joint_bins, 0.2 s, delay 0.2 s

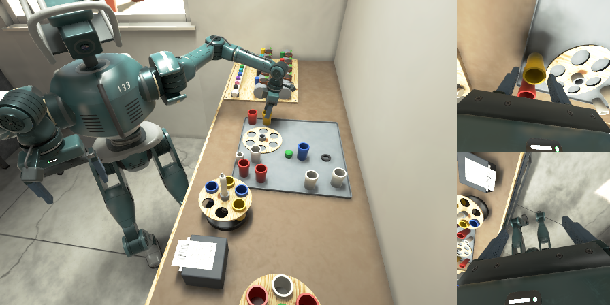R joints 122 36 -95 103 -61 98 -111, 398 -123 333, 0 0 -100, 0 -100 0, 110. L joints 93 130 -104 95 91 -89 -157, 77 624 72, -11 -17 -98, 84 -55 0, 58. Torso joints 357. Base. Camera 905 37 777, -66 30 -69, 46 88 -6

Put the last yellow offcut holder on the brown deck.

128 128 128 128 128 128 128 255 128 128 128 128 128 128 128 75 128 128 128 128
